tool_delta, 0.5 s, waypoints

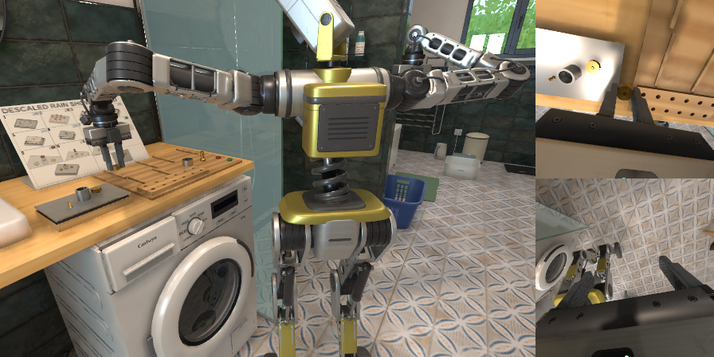R 484 126 1018, 0 100 0, 100 0 6, 110. L -468 269 810, 0 100 1, 62 -1 79, 24. Base. Camera 1257, -1 37 93, 100 2 0

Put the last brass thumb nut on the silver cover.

R500500500 L469364500501500449476 B500500500
